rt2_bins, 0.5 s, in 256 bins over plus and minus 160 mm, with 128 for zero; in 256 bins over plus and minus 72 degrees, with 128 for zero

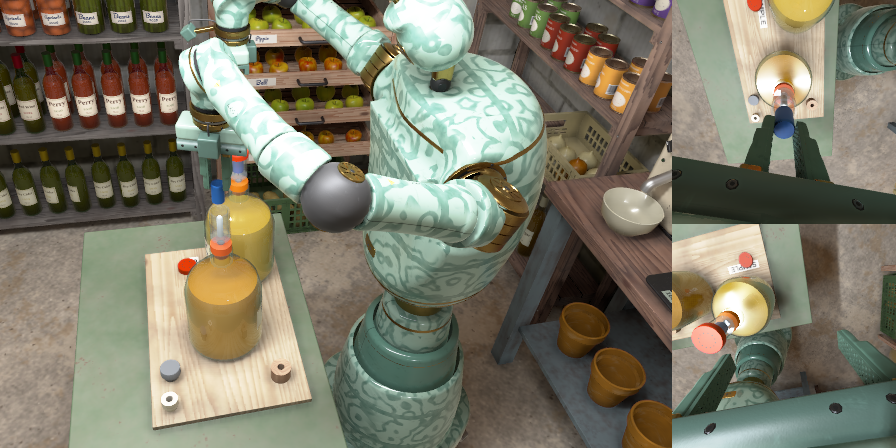R 402 -253 414, 0 0 -100, 0 -100 0, 110. L 477 49 423, -1 0 -100, -94 34 1, 21. Base. Camera 557 887 1068, -26 -71 -66, -96 27 8

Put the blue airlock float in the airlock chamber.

0 128 128 128 128 128 128 0 128 131 113 128 128 128 219 128 128 128
